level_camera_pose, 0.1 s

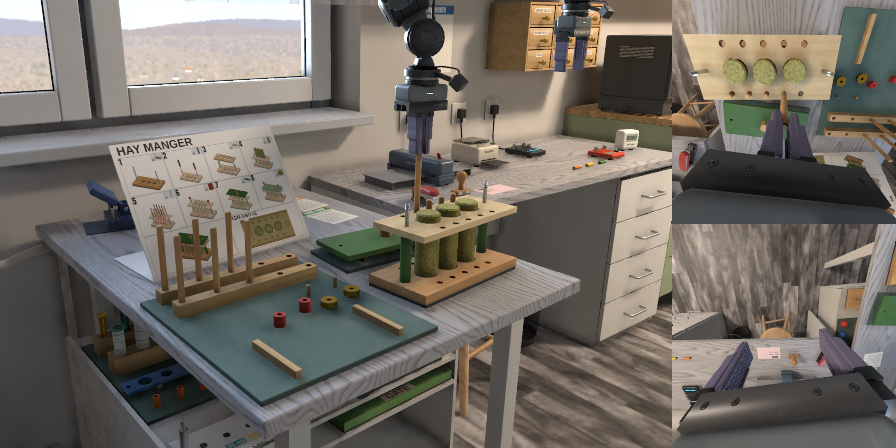R 604 101 1667, 0 100 0, -71 0 -71, 94. L 164 231 1229, -1 100 -1, -85 -1 -52, 11. Base. Camera 1253, 0 30 95, 100 0 0
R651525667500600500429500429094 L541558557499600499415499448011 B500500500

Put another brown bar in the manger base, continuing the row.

L541564557499600499415499448000
